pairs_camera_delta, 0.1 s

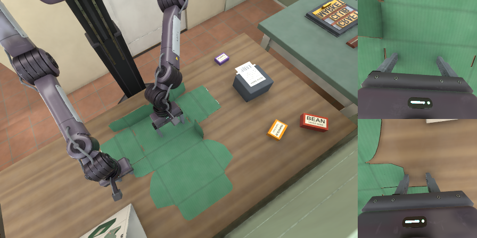R -214 225 714, 9 41 91, -85 51 -15, 42. L -31 37 774, 21 56 80, -84 52 -14, 99. Base. Camera 732, -9 -41 -91

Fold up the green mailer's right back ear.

R: position x=+7 y=-7 z=-9 rotation rx=+0.1 ry=+0.1 rz=-0.3 grip=+1 | L: position x=-1 y=+2 z=+12 rotation rx=+0.8 ry=-0.3 rz=+0.1 grip=+1 | base forward=+0 left=+0 turn_left=+0.0
